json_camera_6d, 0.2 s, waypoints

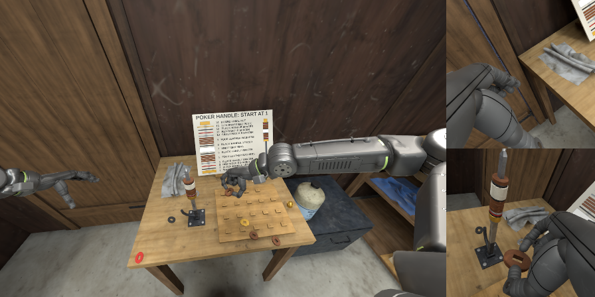R 20 143 487, -31 89 33, -71 -45 54, 12, tips 14 22 91, 15 55 92, 5 38 53, -9 36 47, -19 35 43. L -458 142 492, 34 75 57, -5 62 -78, 81, tips 13 10 103, 18 -89 104, 3 -90 105, -11 -90 102, -24 -88 86. Base. Camera 621, 0 -78 -62
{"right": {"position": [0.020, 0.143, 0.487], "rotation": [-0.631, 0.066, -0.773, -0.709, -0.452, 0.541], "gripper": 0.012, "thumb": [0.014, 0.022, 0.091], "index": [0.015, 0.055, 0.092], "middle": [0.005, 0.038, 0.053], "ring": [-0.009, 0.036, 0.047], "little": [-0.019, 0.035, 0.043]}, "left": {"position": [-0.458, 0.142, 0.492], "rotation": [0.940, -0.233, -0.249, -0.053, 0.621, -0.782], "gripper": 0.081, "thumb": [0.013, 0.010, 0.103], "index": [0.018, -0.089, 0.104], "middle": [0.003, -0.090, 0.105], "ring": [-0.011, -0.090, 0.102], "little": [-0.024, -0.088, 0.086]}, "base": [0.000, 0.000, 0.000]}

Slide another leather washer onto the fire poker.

{"right": {"position": [-0.009, 0.112, 0.472], "rotation": [-0.755, -0.035, -0.655, -0.537, -0.541, 0.647], "gripper": 0.000, "thumb": [0.014, 0.026, 0.089], "index": [0.016, 0.048, 0.089], "middle": [0.005, 0.038, 0.053], "ring": [-0.009, 0.036, 0.047], "little": [-0.018, 0.034, 0.043]}, "left": {"position": [-0.458, 0.143, 0.492], "rotation": [0.940, -0.234, -0.249, -0.053, 0.621, -0.782], "gripper": 0.081, "thumb": [0.013, 0.010, 0.103], "index": [0.018, -0.089, 0.104], "middle": [0.003, -0.090, 0.105], "ring": [-0.011, -0.090, 0.102], "little": [-0.024, -0.088, 0.086]}, "base": [0.000, 0.000, 0.000]}
